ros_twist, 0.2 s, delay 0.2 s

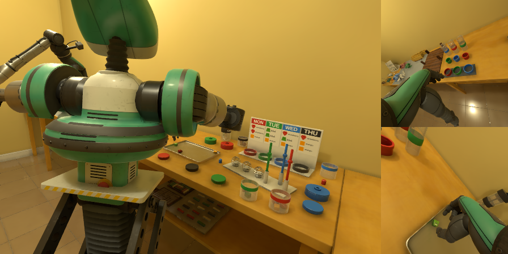R 556 -71 59, 0 -1 -100, 99 -16 0, 21, tips 15 22 125, 15 72 126, 6 44 74, -10 40 66, -22 39 60. L 378 382 340, 0 0 -100, -100 0 0, 96, tips 15 12 123, 21 -106 124, 4 -106 125, -13 -107 122, -28 -104 102. Base. Camera -507 -305 408, 96 14 -25, 15 -99 5

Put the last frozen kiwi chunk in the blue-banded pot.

right_twist: {linear: {x: 0.000, y: 0.002, z: -0.001}, angular: {x: 0.00, y: 0.00, z: 0.00}}
right_gripper: {position: 0.020}
right_thumb: {thumb_x: 0.000, thumb_y: 0.000, thumb_z: 0.000}
right_index: {index_x: 0.000, index_y: 0.000, index_z: 0.000}
right_middle: {middle_x: 0.000, middle_y: 0.000, middle_z: 0.000}
right_ring: {ring_x: 0.000, ring_y: 0.000, ring_z: 0.000}
right_little: {little_x: 0.000, little_y: 0.000, little_z: 0.000}
left_twist: {linear: {x: 0.000, y: 0.000, z: 0.000}, angular: {x: 0.00, y: 0.00, z: 0.00}}
left_gripper: {position: 0.096}
left_thumb: {thumb_x: 0.000, thumb_y: 0.000, thumb_z: 0.000}
left_index: {index_x: 0.000, index_y: 0.000, index_z: 0.000}
left_middle: {middle_x: 0.000, middle_y: 0.000, middle_z: 0.000}
left_ring: {ring_x: 0.000, ring_y: 0.000, ring_z: 0.000}
left_little: {little_x: 0.000, little_y: 0.000, little_z: 0.000}
cmd_vel: {linear: {x: 0.000, y: 0.000}, angular: {z: 0.00}}
